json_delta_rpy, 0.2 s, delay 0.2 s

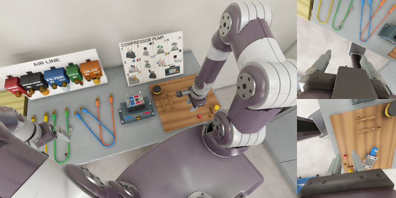R 262 -285 161, 0 1 -100, 96 -26 0, 34. L 352 316 322, 0 0 -100, 0 -100 0, 94. Base. Camera 63 97 906, 41 -25 -88, -52 -85 0

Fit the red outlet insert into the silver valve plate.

{"right": {"position": {"x": -15.3, "y": -21.6, "z": -25.0}}}
